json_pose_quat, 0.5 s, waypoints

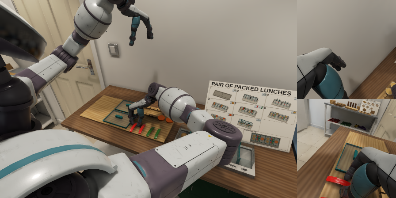R 565 195 33, -29 -8 -95, -22 98 -2, 8, tips 22 38 154, 23 77 155, 8 55 93. L 719 240 488, 0 0 -100, -100 0 0, 119, tips 22 14 152, 30 -130 154, 6 -130 154. Base. Camera 88 -388 716, 59 57 -57, 66 -75 -6
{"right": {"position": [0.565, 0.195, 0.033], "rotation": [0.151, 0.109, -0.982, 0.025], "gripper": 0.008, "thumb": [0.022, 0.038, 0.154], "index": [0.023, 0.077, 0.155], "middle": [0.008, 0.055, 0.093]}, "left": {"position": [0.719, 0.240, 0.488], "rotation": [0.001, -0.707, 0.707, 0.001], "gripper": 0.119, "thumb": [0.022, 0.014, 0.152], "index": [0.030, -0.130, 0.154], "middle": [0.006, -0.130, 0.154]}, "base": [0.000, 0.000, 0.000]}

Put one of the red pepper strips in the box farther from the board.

{"right": {"position": [0.565, 0.195, 0.031], "rotation": [0.152, 0.109, -0.982, 0.023], "gripper": 0.000, "thumb": [0.022, 0.047, 0.152], "index": [0.025, 0.069, 0.154], "middle": [0.009, 0.055, 0.089]}}
